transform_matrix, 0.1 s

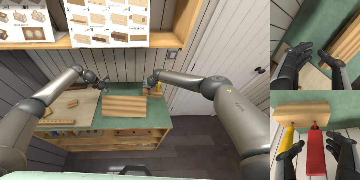R 783 -100 1019, 64 -3 -77, 4 100 -1, 62, tips 0 -40 145, 23 40 147, 0 40 147, -23 40 147. L 704 272 1028, 37 -20 -91, -80 -56 -21, 13, tips 0 16 145, 23 -15 146, 0 -15 146, -23 -15 146. Base. Head 2 47. Camera 138 5 1642, 68 3 -73, 4 -100 0
right matrix: -0.771 0.040 0.636 0.783 0.027 0.999 -0.030 -0.100 -0.636 -0.006 -0.771 1.019; gripper: 0.062; thumb: 0.000 -0.040 0.145; index: 0.023 0.040 0.147; middle: 0.000 0.040 0.147; ring: -0.023 0.040 0.147
left matrix: 0.470 -0.800 0.374 0.704 -0.801 -0.564 -0.201 0.272 0.371 -0.205 -0.905 1.028; gripper: 0.013; thumb: 0.000 0.016 0.145; index: 0.023 -0.015 0.146; middle: 0.000 -0.015 0.146; ring: -0.023 -0.015 0.146
base: 0.000 0.000 0.000
head: 0.040 0.820

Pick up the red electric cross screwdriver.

right matrix: -0.769 0.039 0.638 0.788 0.027 0.999 -0.028 -0.100 -0.638 -0.005 -0.770 1.014; gripper: 0.060; index: 0.023 0.038 0.146; middle: 0.000 0.038 0.147; ring: -0.023 0.038 0.147
left matrix: 0.468 -0.800 0.375 0.703 -0.801 -0.564 -0.200 0.272 0.372 -0.207 -0.905 1.029; gripper: 0.014; thumb: 0.000 0.017 0.145
head: 0.038 0.820
